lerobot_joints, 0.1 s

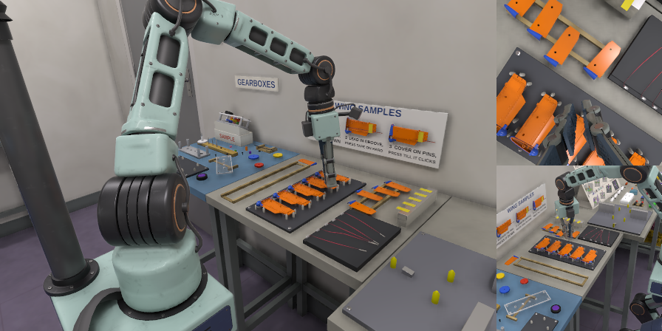R joints -47 36 -56 100 26 57 25, 530 15 59, 5 -13 -99, -66 -75 6, 12. Torso joints 206. Base. Camera -116 -423 423, 59 71 -38, 75 -66 -7
{"j1.pos": -46.9, "j2.pos": 35.6, "j3.pos": -55.7, "j4.pos": 100.2, "j5.pos": 25.6, "j6.pos": 56.9, "j7.pos": 25.2, "grip.pos": 9, "t1.pos": 206.1, "forward.pos": 0.0, "left.pos": 0.0, "turn_left.pos": 0.0}

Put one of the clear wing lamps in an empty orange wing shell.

{"j1.pos": -48.9, "j2.pos": 31.1, "j3.pos": -55.7, "j4.pos": 105.9, "j5.pos": 21.7, "j6.pos": 51.8, "j7.pos": 18.0, "grip.pos": 9, "t1.pos": 206.1, "forward.pos": -0.2, "left.pos": 0.2, "turn_left.pos": 0.0}
